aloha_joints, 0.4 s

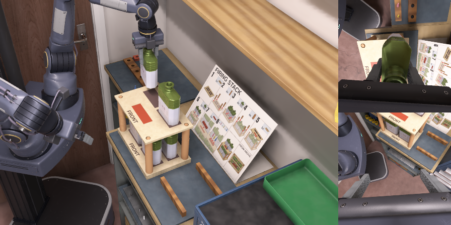R joints -9 -3 -33 81 13 100 -102, 350 -340 439, 10 53 -84, 98 -18 0, 110. L joints -51 23 -46 82 -4 84 127, 454 175 372, 0 0 -100, 86 51 0, 46. Torso joints 567. Base. Camera 789 -1114 1300, -14 73 -67, 98 20 1
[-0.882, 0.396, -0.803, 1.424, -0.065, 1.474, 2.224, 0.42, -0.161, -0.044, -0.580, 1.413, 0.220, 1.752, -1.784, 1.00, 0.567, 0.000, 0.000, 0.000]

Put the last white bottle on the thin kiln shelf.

[-0.861, 0.561, -0.785, 1.314, 0.036, 1.460, 2.396, 0.37, -0.161, -0.046, -0.580, 1.415, 0.220, 1.752, -1.785, 1.00, 0.567, 0.000, 0.000, 0.000]
